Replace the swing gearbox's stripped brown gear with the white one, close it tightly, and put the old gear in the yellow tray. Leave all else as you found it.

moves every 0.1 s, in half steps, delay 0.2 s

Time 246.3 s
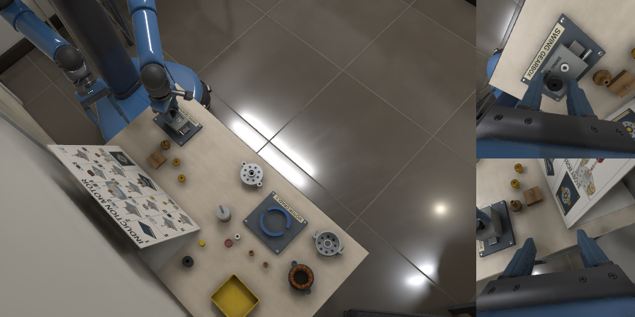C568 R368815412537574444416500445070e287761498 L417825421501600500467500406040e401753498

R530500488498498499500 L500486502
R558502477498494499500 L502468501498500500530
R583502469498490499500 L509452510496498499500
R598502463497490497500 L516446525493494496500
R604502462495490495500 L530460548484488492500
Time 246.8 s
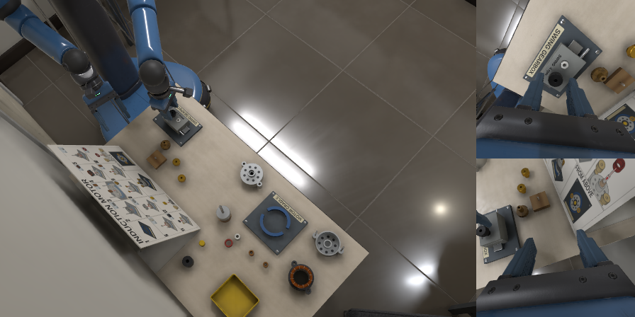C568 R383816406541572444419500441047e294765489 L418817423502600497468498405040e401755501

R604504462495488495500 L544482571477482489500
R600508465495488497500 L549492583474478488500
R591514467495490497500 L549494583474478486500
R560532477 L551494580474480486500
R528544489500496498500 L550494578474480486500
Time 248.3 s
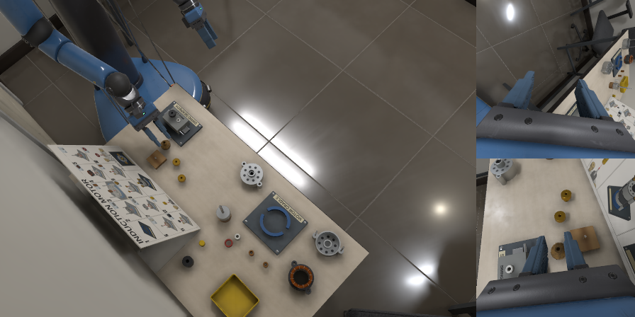C568 R412825396549568446426500433030e317770471 L455808482547572449505440420070e372766570

hold
L500502500500500500500
R500500500
hold
R498502500
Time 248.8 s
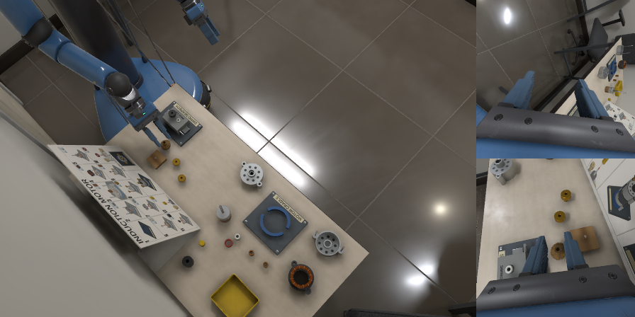C568 R412825396549568446426500433030e317770471 L455808483549571449505439421070e371766570

R498512500
R498522500
R500522500
R500520500
hold
R500502500
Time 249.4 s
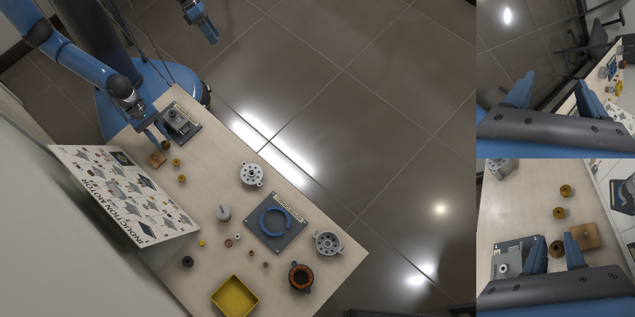C568 R412829396549568446426500433030e318770470 L455808483549571449505439421070e371766570

hold
R500500500500500500470
hold
hold
hold
hold
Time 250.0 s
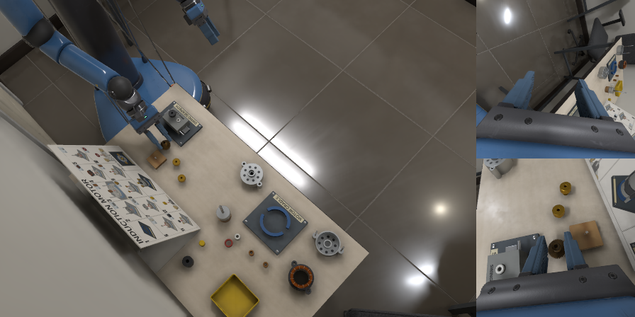C568 R412830396549568446426500433020e318770470 L455808483549571449505439421070e371766570

hold
R500492500
R500482500
R500460500
R498432500
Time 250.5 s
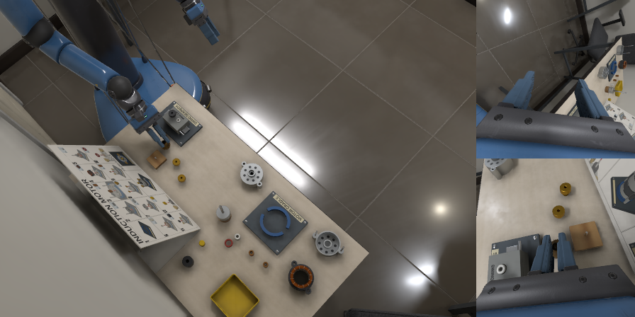C568 R412828396549568446426500433013e318770471 L455808483549571449505439421070e371766570

R495414512
R489410532500498500500
R483416549500496500500
R477426563500496500500
R477440563500496500500
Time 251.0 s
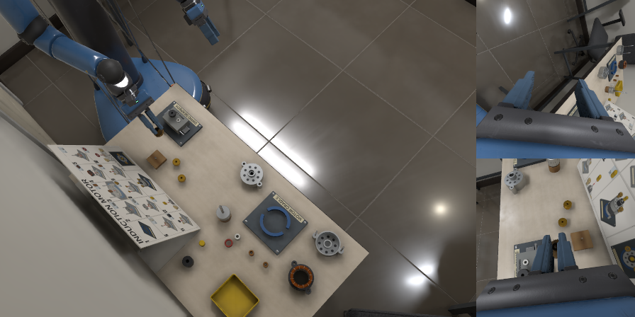C568 R409804404550568447427500431013e311770474 L455808483549571449505439421070e371766570

R482456552500496500500
R490472533
R497488513500498500500
hold
R500502500
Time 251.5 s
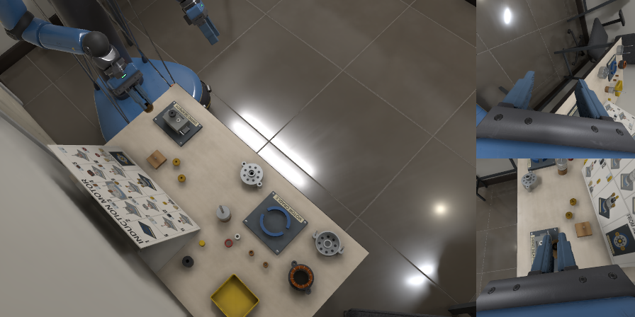C568 R405795414552568448429500430013e303769477 L455808483549571449505439421070e371766570

hold
B500502499
B502508496
B504517491
B506526486
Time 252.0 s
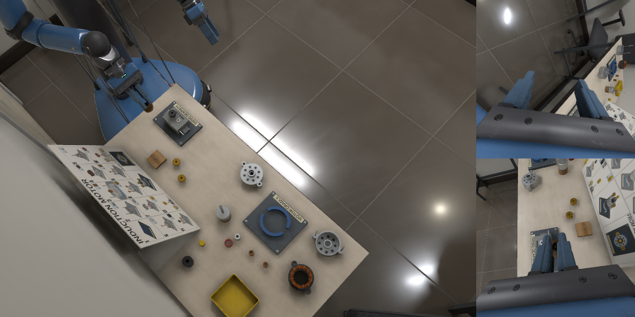C568 R405796414552568448429500430013e304769478 L456808483549571449504439421070e373766571

B508534483
B510541479
B511547476
B512552473
B514556470
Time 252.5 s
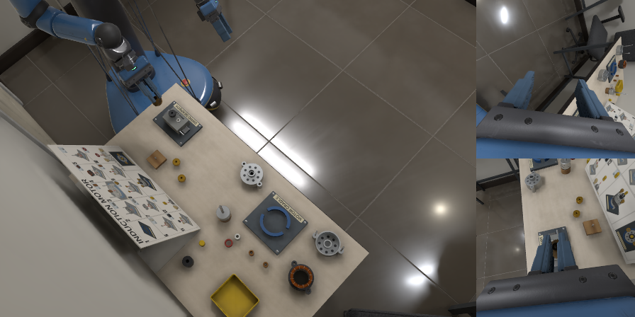C568 R414796421548568444424500435013e318769492 L470808486545571445499439421070e393766580

B515559468
B515561467
B515562467
B515562467
B515561468
